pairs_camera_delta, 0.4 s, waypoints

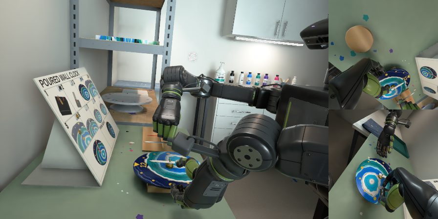R 18 106 667, -9 97 24, -14 23 -96, 2, tips 18 34 106, 19 56 108, 7 45 62, -10 42 56, -22 42 51. L 32 147 491, -35 0 94, 16 -99 6, 35, tips 15 -23 124, 21 -72 125, 4 -74 126, -12 -76 122, -27 -80 110. Base. Camera 1181, 9 -97 -24

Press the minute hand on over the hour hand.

R: position x=-4 y=+21 z=-54 rotation rx=-0.3 ry=+0.6 rz=+0.8 grip=-1 thumb thumb_x=+1 thumb_y=+6 thumb_z=-4 index index_x=+1 index_y=-7 index_z=-3 middle middle_x=+0 middle_y=-1 middle_z=+1 ring ring_x=+0 ring_y=+0 ring_z=+0 little little_x=+1 little_y=-1 little_z=+1 | L: position x=+0 y=-1 z=-1 rotation rx=+0.0 ry=+0.0 rz=+0.1 grip=-1 thumb thumb_x=+0 thumb_y=+0 thumb_z=+0 index index_x=+0 index_y=+0 index_z=+0 middle middle_x=+0 middle_y=+0 middle_z=+0 ring ring_x=+0 ring_y=+0 ring_z=+0 little little_x=+0 little_y=+0 little_z=+0 | base forward=+0 left=+0 turn_left=+0.0
